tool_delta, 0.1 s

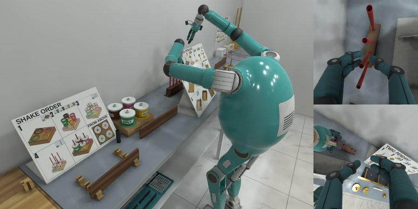R 246 329 1618, -29 91 31, 12 -29 95, 22, tips 0 -21 146, 12 19 146, -12 19 146. L 137 547 1527, -7 96 26, 84 20 -50, 17, tips 0 17 145, 12 -17 146, -12 -16 146. Base. Camera 722, 0 48 88, 100 0 0

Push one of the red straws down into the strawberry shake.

R500500500500500500499i500499500m500499500 L499501505500500500492t500495500i500504500m500505500
